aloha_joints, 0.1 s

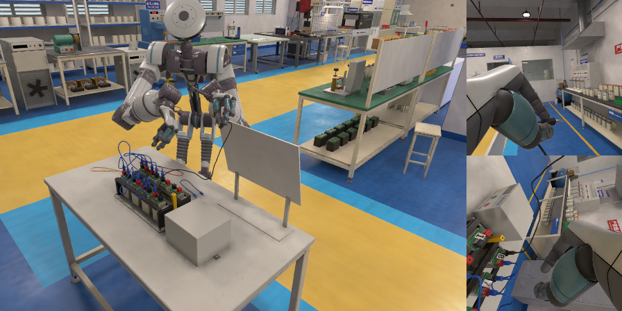R joints 78 9 -50 94 9 -86 -8, 848 72 331, 49 -45 -74, 70 71 3, 9, tips 21 38 153, 23 79 155, 9 54 93. L joints 62 22 -11 105 -20 -74 63, 896 371 476, 76 12 -64, -40 -69 -60, 0, tips 22 -43 153, 24 -70 155, 9 -56 79. Torso joints 494. Base. Camera 2078 570 920, -89 -12 -44, -15 99 3
[1.084, 0.379, -0.188, 1.826, -0.350, -1.298, 1.096, 0.00, 0.022, -0.043, 0.153, 0.024, -0.070, 0.155, 0.009, -0.056, 0.079, 1.358, 0.152, -0.871, 1.645, 0.163, -1.496, -0.133, 0.07, 0.021, 0.038, 0.153, 0.023, 0.079, 0.155, 0.009, 0.054, 0.093, 0.494, 0.000, 0.000, 0.000]

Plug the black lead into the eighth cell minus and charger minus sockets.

[1.085, 0.360, -0.204, 1.820, -0.367, -1.296, 1.103, 0.00, 0.024, -0.055, 0.149, 0.026, -0.058, 0.151, 0.009, -0.056, 0.079, 1.377, 0.205, -0.838, 1.757, 0.218, -1.598, -0.144, 0.07, 0.021, 0.037, 0.153, 0.023, 0.079, 0.154, 0.009, 0.054, 0.093, 0.494, 0.000, 0.000, 0.000]
